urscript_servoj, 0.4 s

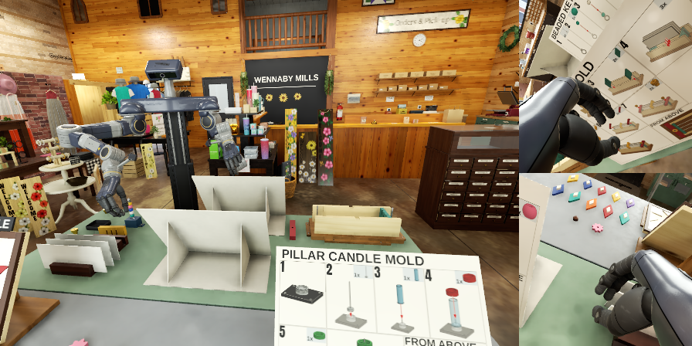R joints 46 87 -102 85 53 -50 88, 625 -206 1051, 14 31 -94, 91 -42 -1, 14, tips 15 32 124, 24 61 125, 6 61 126, -10 40 66, -21 39 59. L joints 55 32 -53 126 19 -102 -9, 441 267 1096, 10 33 -94, -96 30 0, 24, tips 15 -27 124, 24 -67 125, 6 -66 126, -10 -40 66, -21 -39 59. Torso joints 699. Base. Camera 1568 55 1446, -91 27 -30, 30 95 -3
servoj([0.7991, 1.5132, -1.7826, 1.4917, 0.9335, -0.8669, 1.5386]) # right
rq_move(219) # right
set_thumb([0.015, 0.032, 0.124]) # right
set_index([0.024, 0.061, 0.125]) # right
set_middle([0.006, 0.061, 0.126]) # right
set_ring([-0.010, 0.040, 0.066]) # right
set_little([-0.021, 0.039, 0.059]) # right
servoj([0.9619, 0.5630, -0.9276, 2.1955, 0.3290, -1.7765, -0.1632]) # left
rq_move(191) # left
set_thumb([0.015, -0.027, 0.124]) # left
set_index([0.024, -0.067, 0.125]) # left
set_middle([0.006, -0.066, 0.126]) # left
set_ring([-0.010, -0.040, 0.066]) # left
set_little([-0.021, -0.039, 0.059]) # left
set_torso([0.699])
set_base([0.000, 0.000, 0.0000])

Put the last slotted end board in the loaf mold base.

servoj([0.7954, 1.5132, -1.7827, 1.4890, 0.9335, -0.8684, 1.5391]) # right
rq_move(220) # right
set_index([0.024, 0.061, 0.124]) # right
set_middle([0.006, 0.060, 0.125]) # right
set_ring([-0.011, 0.040, 0.066]) # right
set_little([-0.021, 0.039, 0.060]) # right
servoj([0.9638, 0.5627, -0.9263, 2.1924, 0.3313, -1.7737, -0.1658]) # left
set_index([0.024, -0.066, 0.125]) # left
set_ring([-0.010, -0.041, 0.066]) # left
set_little([-0.021, -0.039, 0.060]) # left
set_base([-0.019, -0.069, -0.0017])
